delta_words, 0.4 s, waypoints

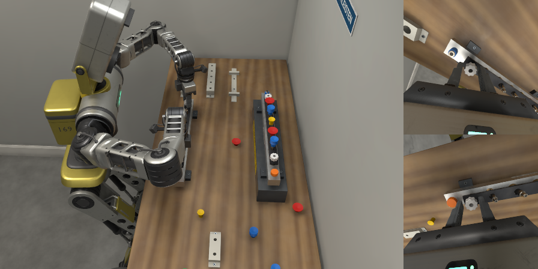R -96 1024 892, 0 100 0, 4 0 100, 36. L -77 1024 1213, 0 100 0, 33 0 -94, 36. Base. Camera 1113, -1 71 70, 100 2 0

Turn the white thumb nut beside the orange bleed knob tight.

R right 0 ccw 51 L right 0 ccw 51 B500500500
